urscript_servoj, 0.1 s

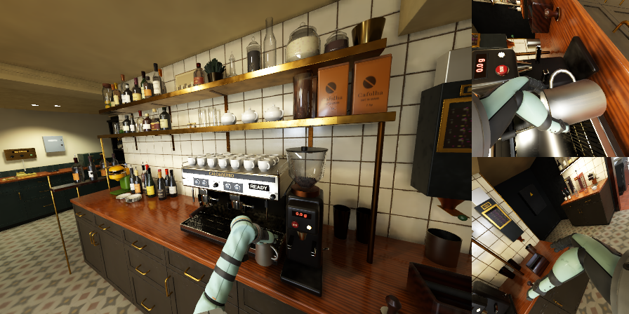R joints 60 43 -1 144 -161 120 -88, 371 -88 471, 27 93 -24, 93 -32 -19, 81, tips 13 -10 103, 18 89 104, 3 90 105. L joints -3 33 55 117 67 -98 -30, 305 644 181, 16 68 -72, -97 23 0, 63, tips 13 -2 105, 18 -78 106, 3 -78 105. Torso joints 328. Camera 45 91 638, 26 95 -15, 96 -27 -5
servoj([1.0543, 0.7573, -0.0259, 2.5106, -2.8034, 2.0877, -1.5337]) # right
rq_move(0) # right
set_thumb([0.013, -0.010, 0.103]) # right
set_index([0.018, 0.089, 0.104]) # right
set_middle([0.003, 0.090, 0.105]) # right
servoj([-0.0608, 0.5823, 0.9598, 2.0439, 1.1768, -1.7063, -0.5258]) # left
rq_move(57) # left
set_thumb([0.013, -0.002, 0.105]) # left
set_index([0.018, -0.078, 0.106]) # left
set_middle([0.003, -0.078, 0.105]) # left
set_torso([0.328])

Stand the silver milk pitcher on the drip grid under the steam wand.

servoj([-0.0430, 0.6032, 0.9566, 1.9947, 1.1689, -1.6847, -0.5510]) # left
rq_move(103) # left
set_thumb([0.013, -0.034, 0.101]) # left
set_index([0.018, -0.055, 0.105]) # left
set_middle([0.003, -0.066, 0.104]) # left
